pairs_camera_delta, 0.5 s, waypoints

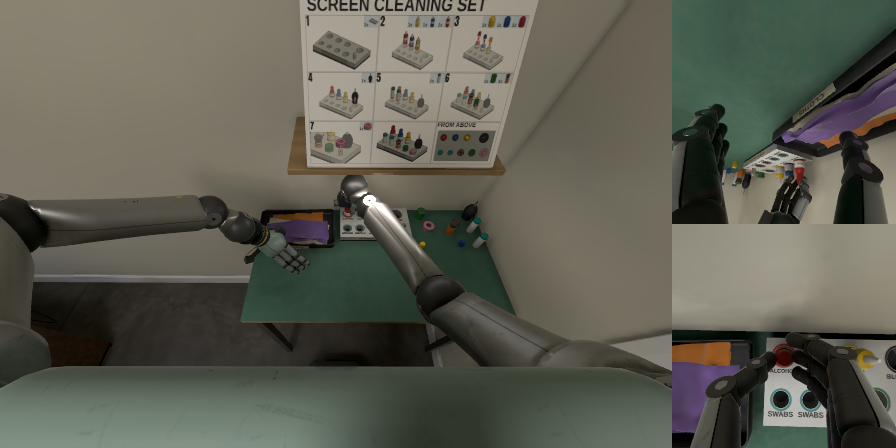R 48 -77 899, -1 12 99, 100 -9 2, 16, tips 0 -17 145, 23 11 146, 0 16 147, -23 15 146. L -149 83 788, 39 33 86, -52 -69 50, 126, tips 0 75 145, 23 -74 147, 0 -74 147, -23 -74 147. Base. Head 0 54. Camera 784, 0 -58 -81

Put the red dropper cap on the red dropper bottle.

R: position x=+0 y=+3 z=+2 rotation rx=-0.1 ry=+0.0 rz=+0.0 grip=-16 thumb thumb_x=+0 thumb_y=+5 thumb_z=-2 middle middle_x=+0 middle_y=-6 middle_z=-2 ring ring_x=+0 ring_y=-1 ring_z=-1 | L: position x=+0 y=+0 z=+0 rotation rx=+0.0 ry=-0.1 rz=+0.0 thumb thumb_x=+0 thumb_y=+0 thumb_z=+0 index index_x=+0 index_y=+0 index_z=+0 middle middle_x=+0 middle_y=+1 middle_z=+0 ring ring_x=+0 ring_y=+0 ring_z=+0 | base forward=+0 left=+0 turn_left=+0.0
